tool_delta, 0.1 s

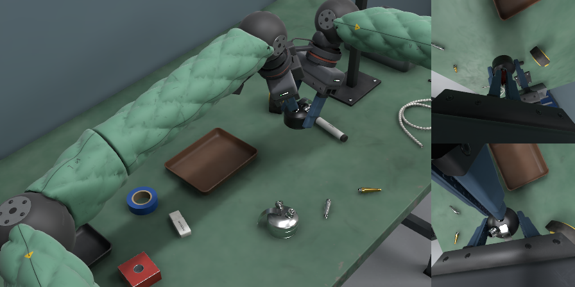R 128 762 957, -37 90 -25, -56 0 83, 59. L 111 714 939, 29 91 29, -16 -26 95, 10. Camera 863, -4 66 75, 100 6 0

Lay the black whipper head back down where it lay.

R499500500500500500494 L501500501500501449490
